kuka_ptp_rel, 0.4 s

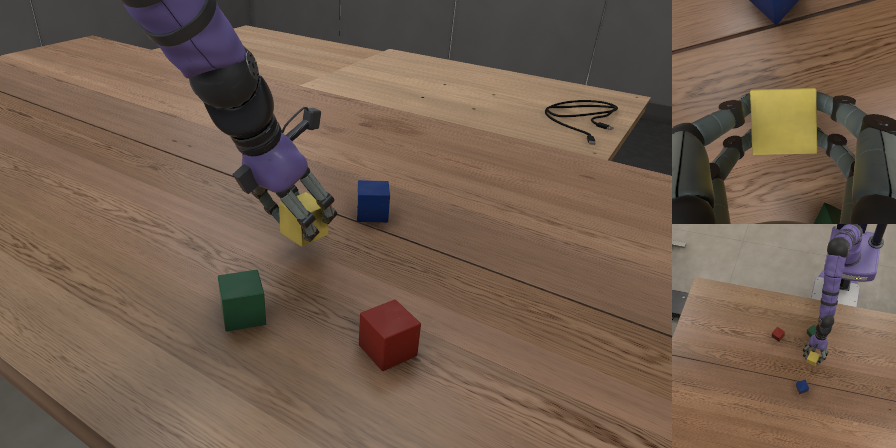R joints 12 46 10 98 137 -15 -45, 682 -70 61, 42 -10 -90, -22 -97 0, 45, tips 18 -30 146, 18 31 146, -18 31 146, -18 -30 146. Torso joints 489. Camera 128 -508 480, 70 48 -52, 57 -82 1

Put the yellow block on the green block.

PTP_REL {A1 -10.28, A2 -12.50, A3 -13.07, A4 16.14, A5 -0.01, A6 3.06, A7 17.39}
GRIP(30.2)
SET_middle({middle_x 0.0, middle_y 1.0, middle_z 1.2})
